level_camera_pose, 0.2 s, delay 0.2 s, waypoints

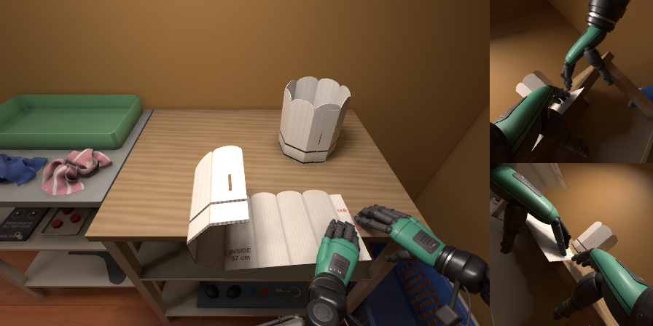R 317 532 315, -23 82 52, -55 -55 63, 96, tips 15 -12 123, 21 105 124, 4 106 126, -13 107 122, -28 105 102. L 224 545 283, 21 78 59, -48 60 -64, 96, tips 15 12 123, 21 -109 123, 4 -108 125, -12 -107 122, -28 -104 102. Base. Head 0 36. Camera 1319, 0 67 74, 100 0 0
R579633329477582552445445563096t500500500i500500500m500500500r500500500l500500500 L556636321521578559452560436096t500500500i500500500m500500500r500500500l500500500 B500500500 E500500

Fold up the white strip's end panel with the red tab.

R578634329477582552445445563096i501500499 L556637321520579558452559436090t499500500i501507503m501503500r500501499 E500499
